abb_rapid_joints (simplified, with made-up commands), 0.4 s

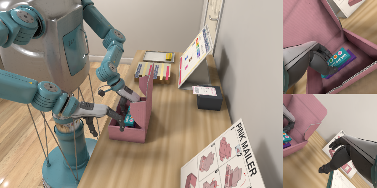R joints 54 104 -85 129 -12 -17 97, 392 -403 976, 34 7 -94, 92 17 34, 80, tips 15 -1 125, 21 94 125, 4 94 125. L joints 59 -16 -90 69 17 -86 89, 422 -163 857, -1 0 -100, -100 0 1, 36, tips 15 -19 124, 21 -70 125, 4 -70 125. Torso joints 351. Base. Camera 586 -932 1489, -13 82 -56, 99 16 1
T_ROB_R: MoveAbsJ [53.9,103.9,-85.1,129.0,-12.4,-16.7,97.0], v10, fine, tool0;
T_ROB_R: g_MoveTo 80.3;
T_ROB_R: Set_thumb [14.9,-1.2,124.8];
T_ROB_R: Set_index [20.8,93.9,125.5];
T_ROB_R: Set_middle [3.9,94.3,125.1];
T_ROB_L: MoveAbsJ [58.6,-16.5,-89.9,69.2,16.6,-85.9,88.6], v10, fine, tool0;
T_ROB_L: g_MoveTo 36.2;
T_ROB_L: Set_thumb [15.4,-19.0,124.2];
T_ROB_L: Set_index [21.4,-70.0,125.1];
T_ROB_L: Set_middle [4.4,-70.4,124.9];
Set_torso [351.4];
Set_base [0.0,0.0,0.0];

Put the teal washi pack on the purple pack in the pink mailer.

T_ROB_R: MoveAbsJ [54.0,103.9,-85.2,129.0,-12.5,-16.7,97.1], v10, fine, tool0;
T_ROB_R: g_MoveTo 80.5;
T_ROB_R: Set_thumb [14.7,-1.2,124.8];
T_ROB_R: Set_index [20.8,94.1,125.5];
T_ROB_R: Set_middle [4.7,94.7,125.2];
T_ROB_L: MoveAbsJ [56.9,-16.4,-90.9,67.0,15.0,-83.1,89.2], v50, fine, tool0;
T_ROB_L: g_MoveTo 21.6;
T_ROB_L: Set_thumb [16.7,-39.4,119.8];
T_ROB_L: Set_index [20.8,-58.7,122.4];
T_ROB_L: Set_middle [4.4,-63.3,122.8];
Set_base [0.0,-0.1,0.0];
